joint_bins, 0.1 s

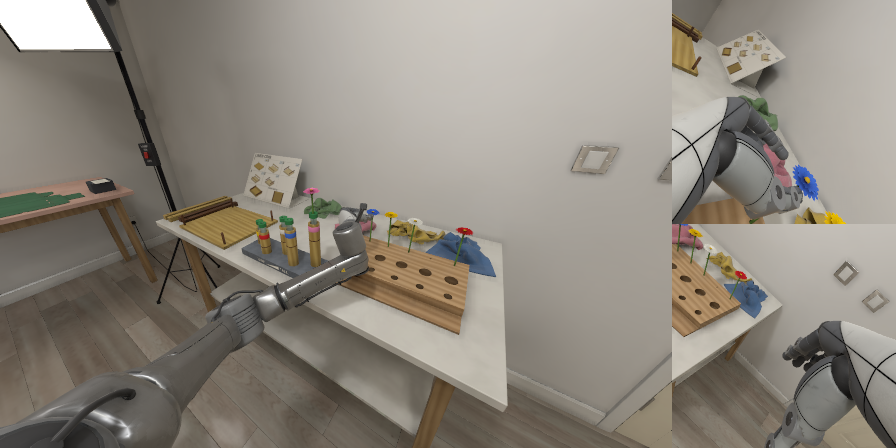R joints 13 106 31 111 -76 91 -148, 413 -382 371, 0 0 -100, 100 0 0, 104, tips 9 -10 133, 25 112 135, 7 113 135, -11 113 131. L joints 49 31 -39 85 -17 -62 151, 872 201 187, 89 -40 -21, -42 -91 -1, 21, tips 14 -25 134, 16 -77 136, 7 -47 80, -11 -43 71. Torso joints 613. Base. Head 21 27. Camera 140 32 521, 83 32 -45, 36 -93 0

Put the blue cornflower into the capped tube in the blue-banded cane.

128 128 128 128 128 128 128 255 128 128 128 128 128 128 128 128 128 128 128 128 129 125 128 120 125 134 130 52 128 128 128 128 128 128 128 128 128 128 128 128 128 128 128 128 128 128
